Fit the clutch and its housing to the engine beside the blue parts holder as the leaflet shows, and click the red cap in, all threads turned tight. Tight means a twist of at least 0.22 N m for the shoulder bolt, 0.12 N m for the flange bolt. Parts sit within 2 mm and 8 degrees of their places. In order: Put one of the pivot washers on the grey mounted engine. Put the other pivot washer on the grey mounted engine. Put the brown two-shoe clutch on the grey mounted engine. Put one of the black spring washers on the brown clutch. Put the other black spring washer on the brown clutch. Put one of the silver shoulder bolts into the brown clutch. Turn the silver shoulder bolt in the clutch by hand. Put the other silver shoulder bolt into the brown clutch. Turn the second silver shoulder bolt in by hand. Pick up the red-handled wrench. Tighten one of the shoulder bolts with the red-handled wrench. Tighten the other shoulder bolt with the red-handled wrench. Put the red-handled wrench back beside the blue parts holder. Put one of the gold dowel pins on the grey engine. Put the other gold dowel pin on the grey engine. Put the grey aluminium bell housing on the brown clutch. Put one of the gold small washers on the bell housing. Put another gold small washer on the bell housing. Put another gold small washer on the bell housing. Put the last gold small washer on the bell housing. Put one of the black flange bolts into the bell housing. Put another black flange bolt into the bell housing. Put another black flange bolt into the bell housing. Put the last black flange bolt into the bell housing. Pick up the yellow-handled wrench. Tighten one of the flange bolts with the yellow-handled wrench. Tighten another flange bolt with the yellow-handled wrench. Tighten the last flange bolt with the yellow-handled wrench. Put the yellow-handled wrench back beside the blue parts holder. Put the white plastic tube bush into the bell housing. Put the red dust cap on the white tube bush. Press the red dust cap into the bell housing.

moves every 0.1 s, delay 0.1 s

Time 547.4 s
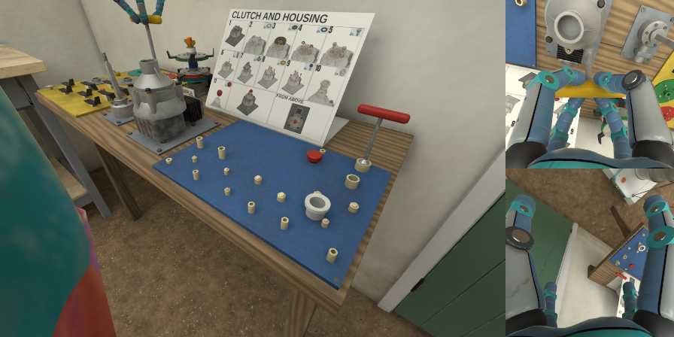C537 R600452233500600499432500573126t500427623i572500623m500572623r428500623e606425166 L442513392500600500407500463019t500515622i516500622m500483622r484500622e402454331 E547537

L499500500t498483490i483506491m492520489r524505485
Lt498483490i483506491m492520489r524505485
Lt498483490i483506491m492520489r524505485
Lt498483490i483506491m492520489r524505485
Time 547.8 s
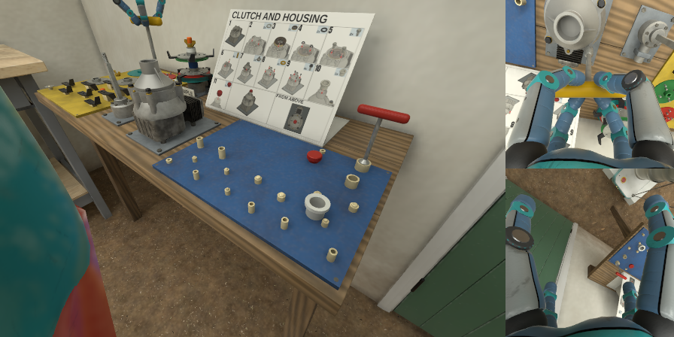C537 R600452233500600499432500573126t500427623i572500623m500572623r428500623e606425166 L442514393500600500407500463018t500515622i516500622m500483622r484500622e402454332 E547537

L500500499500506500500t498483490i483506491m492520489r524505485
L500500499500516500500t498483490i483506491m492520489r524505485
L500499500500530500500t498483490i483506491m492520489r524505485
L500499500499544500500t498483490i483506491m492520489r524505485
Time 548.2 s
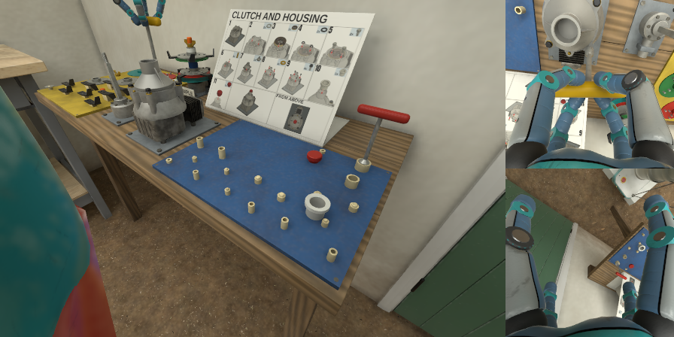C537 R600452233500600499432500573126t500427623i572500623m500572623r428500623e606425166 L442514392500600500402500478018t500515622i516500622m500483622r484500622e402454332 E547537

L500500500499552500500t498483490i483506491m492520489r524505485
L500500500499554501500t498483490i483506491m492520489r524505485
L500500499500555501500t498483490i483506491m492520489r524505485
L500500499500556500500t498483490i483506491m492520489r524505485
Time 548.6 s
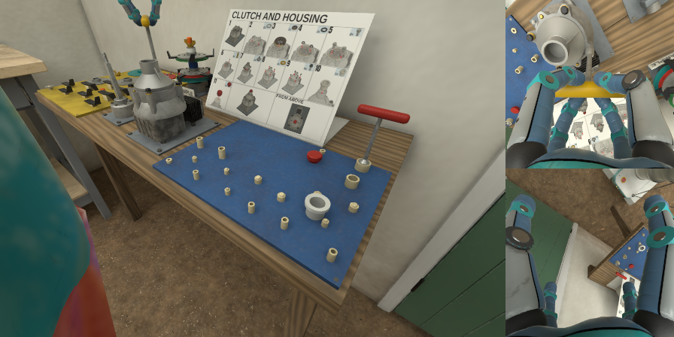C537 R600452233500600499432500573126t500427623i572500623m500572623r428500623e606425166 L443514393500600500414500551018t500515622i516500622m500483622r484500622e402454332 E547537

L500500499499556500500t498483490i483506491m492520489r524505485
L500500500499555500500t498483490i483506491m492520489r524505485
L500500500499555501500t498483490i483506491m492520489r524505485
L499500499500556501500t498483490i483506491m492520488r524505484
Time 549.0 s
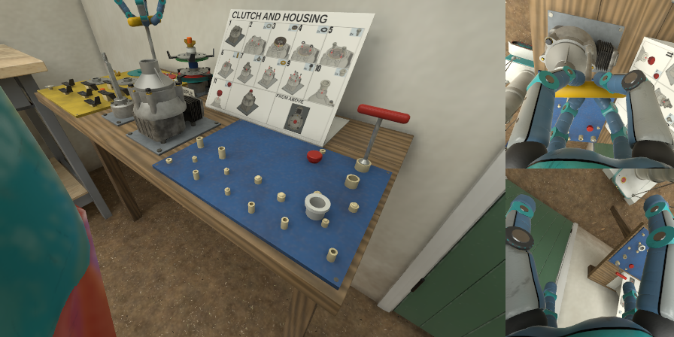C537 R600452233500600499432500573126t500427623i572500623m500572623r428500623e606425166 L443514393500600500478500598019t500515622i516500622m500483622r484500622e402454332 E547537

L499500499499556500500t498483490i483506491m492520488r524505484
L499500500499555500500t498483490i483506491m492520489r524505485
L500500500499555500500t498483490i483506491m492520488r524505485e502497500
L500500499500556501500t498483490i483506491m492520488r524505485
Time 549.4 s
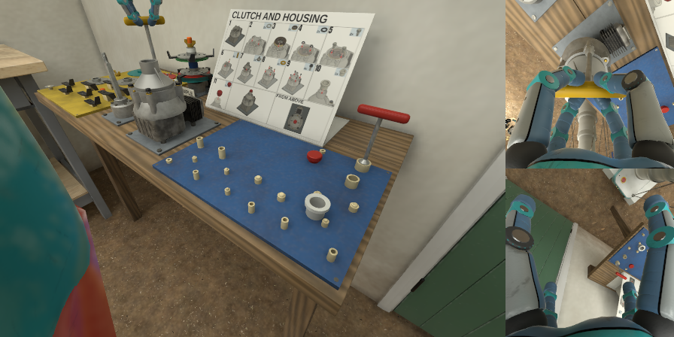C537 R600452233500600499432500573126t500427623i572500623m500572623r428500623e606425166 L443514393500600500557500582018t500515622i516500622m500483622r484500622e402455332 E547537

L500499499500556501500t498483490i483506491m492520489r524505485
L498500500499555500500t498483490i483506491m492520489r524505485
L499500500499555500500t498483490i483506491m492520489r524505485
L499500499499556501500t498483490i483506491m492520489r524505485
